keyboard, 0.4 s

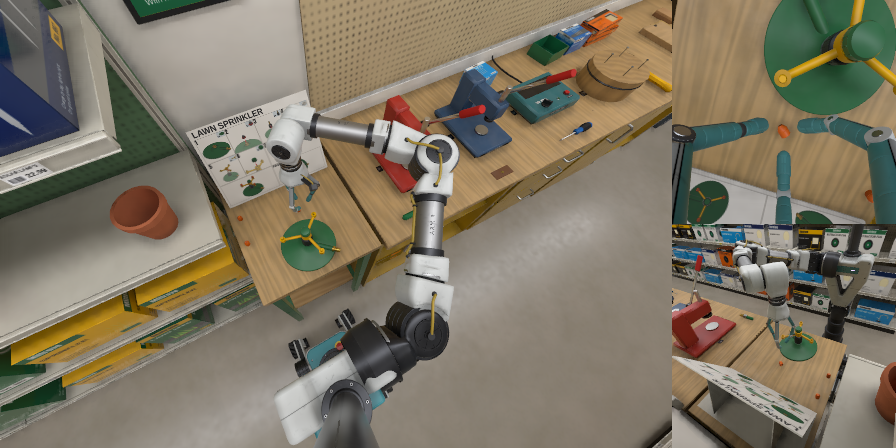R -123 790 452, 0 100 0, -95 0 -31, 35, tips 0 -25 199, 20 11 199, -20 11 199. Camera 906, 0 91 42, 100 0 0

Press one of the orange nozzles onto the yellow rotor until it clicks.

> a11 f21 w11 z4
